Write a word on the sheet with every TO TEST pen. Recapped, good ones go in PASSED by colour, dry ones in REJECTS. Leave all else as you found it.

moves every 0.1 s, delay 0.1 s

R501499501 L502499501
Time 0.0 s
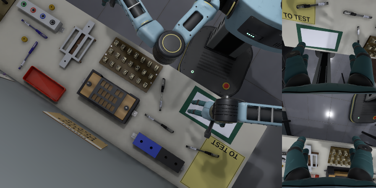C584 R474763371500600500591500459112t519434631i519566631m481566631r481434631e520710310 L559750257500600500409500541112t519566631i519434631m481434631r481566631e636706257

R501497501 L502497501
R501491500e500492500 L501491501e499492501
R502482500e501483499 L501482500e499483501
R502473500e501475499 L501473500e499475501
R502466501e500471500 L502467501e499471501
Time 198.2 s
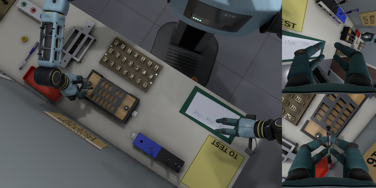C584 R431767284525596493502492400003t518490630i519509630m481509630r481491630e437700361 L572749245433574506428433516024t519520631i519480631m481480631r481520631e659739290

R423512516509537509500
R423512516508538510500
R431516515506534509500e504504476
R444519512504528508500
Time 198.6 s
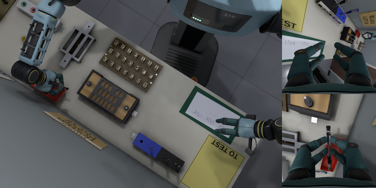C584 R406771289514599495461501408003t518490630i519509630m481509630r481491630e437701357 L572749245433574506428433516024t519520631i519480631m481480631r481520631e659739290

R461523509503519506500
R478524505502511505500
R490521503
R497513501500502502500
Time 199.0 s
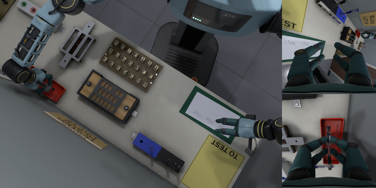C584 R393779292508600496442502418003t518490630i519509630m481509630r481491630e439704349 L572749245433574506427433516024t519520631i519480631m481480631r481520631e659739291

hold
hold
hold
hold
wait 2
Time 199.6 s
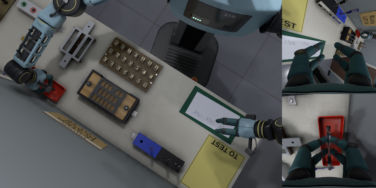C584 R392781292507600496441501419003t518490630i519509630m481509630r481491630e439705348 L572749245433574506427433516024t519520631i519480631m481480631r481520631e659739291

R502499500 L502500500
hold
hold
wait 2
R502507501
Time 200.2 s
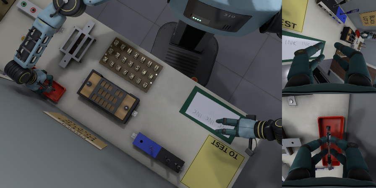C584 R392781292507600496441501419003t518490630i519509630m481509630r481491630e439705348 L572749244433574506428433516024t519520631i519480631m481480631r481520631e659739291

R503516500500499500500
R503522500
R502522500
R501520501500499501500
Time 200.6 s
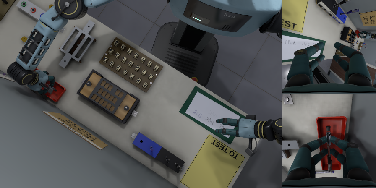C584 R393786292507600496442501419003t518490630i519509630m481509630r481491630e440707346 L572749244433574506427433516024t519520631i519480631m481480631r481520631e659739291

R501517501t500519490i501469479m501470480r501530481
R501512501t500507497i500488495m500489495r500511495
Rt500499500i500501500m500501500r500499500
Rt500497500i500503500m500503500r500497500
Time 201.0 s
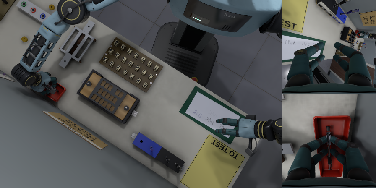C584 R393792291506600496443501418004t518489630i519510631m481510630r481490630e441711344 L572749244433574506428433516024t519520631i519480631m481480631r481520631e659739291

Rt500496500i500503500m500503500r500496500
hold
Rt500499500
hold
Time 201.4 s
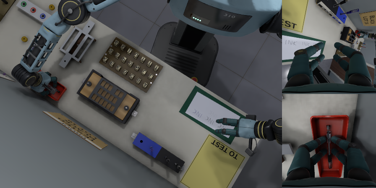C584 R393792291506600496443501418011t518485630i519513631m481514630r481487630e442711343 L572749244433574506428433516024t519520631i519480631m481480631r481520631e659739291

Rr500498501
hold
Rr500497501
Rr500497500
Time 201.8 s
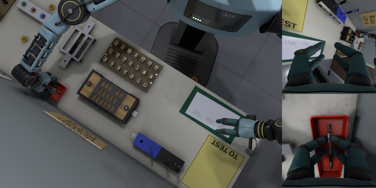C584 R393792291506600496443501418011t518486630i519513631m481514630r481487630e442711343 L572749244433574506428433516024t519520631i519480631m481480631r481520631e659739291

hold
hold
Rr500499500
hold
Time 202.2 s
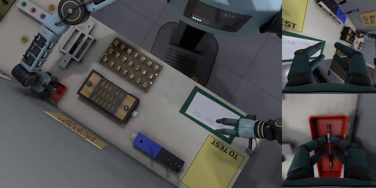C584 R393792291506600496443501418011t518486630i519513631m481514630r481485630e442711343 L572749244433574506428433516024t519520631i519480631m481480631r481520631e659739291

R501494501
R501485501
R501476502499499500500t500496500i500505500m500504500r500496500
R500470504499497500500t500496501i500506500m500505501r500496501
R496471512499489500500t500496501
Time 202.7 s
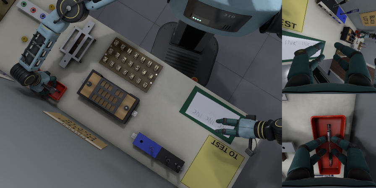C584 R393789291506600496443500418013t518485630i519514631m481514630r481484630e441709345 L572749244433574506428433516024t519520631i519480631m481480631r481520631e659739291

R490477523500477501500
R483484535499464502500m500502500
R478490545499453503500t500499500e494491525
R474493551499447504500
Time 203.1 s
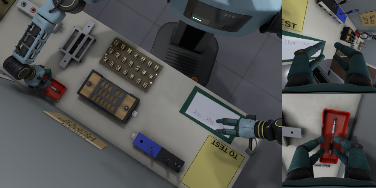C584 R390781298506600497462499407021t518481631i519519631m481519631r481481631e438705353 L572749244433574506428433516024t519520631i519480631m481480631r481520631e659739291

R473494554499443504500
R473494555500442503500
R473494555501442503500
R473496553501444503500
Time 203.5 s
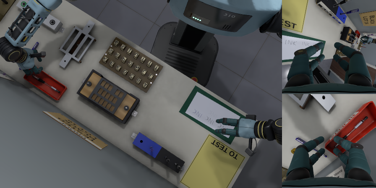C584 R381779315503600498524497403022t518481631i519519631m481520631r481481631e437703362 L572749244433574506428433516024t519520631i519480631m481480631r481520631e659739291

R475500550501448503500
R480505541501457502500
R486513530501469502500
R492519518501480501500
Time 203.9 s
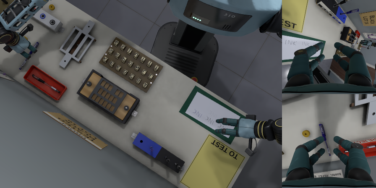C584 R372779332501600500574499433022t518481631i519519631m481520631r481481631e437704367 L572749244433574506428433516024t519520631i519480631m481480631r481520631e659739291

R496522509
R499519504500495501500
hold
hold
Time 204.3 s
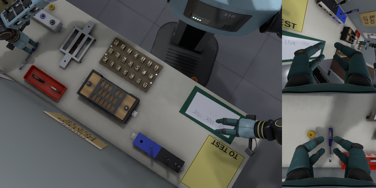C584 R370786336500600501585500447022t518481631i519519631m481520631r481481631e437708364 L572749244433574506427433516024t519520631i519480631m481480631r481520631e659739291

hold
hold
hold
R503505499
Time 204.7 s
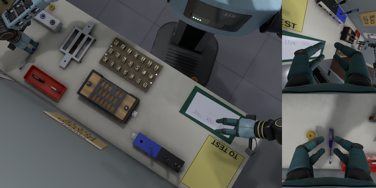C584 R370787336500600501585500448022t518481631i519519631m481520631r481481631e437708364 L572749244433574506427433516024t519520631i519480631m481480631r481520631e659739291

R505510498
R505513498
R504514499
R503514500
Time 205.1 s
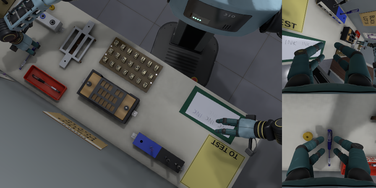C584 R371790335500600501585500448022t518481631i519519631m481520631r481481631e438709363 L572749244433574506427433516024t519520631i519480631m481480631r481520631e659739291

R502513500
R502509500
hold
hold
